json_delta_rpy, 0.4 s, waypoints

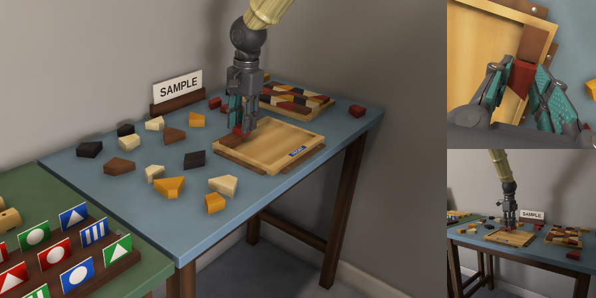R 684 -373 58, 0 0 -100, 92 -39 0, 35. Camera 440 600 530, 25 -84 -48, -95 -31 4

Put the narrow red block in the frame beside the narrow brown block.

{"arm": {"position": {"x": 0.3, "y": 0.3, "z": -9.2}, "grip": 0.25}}
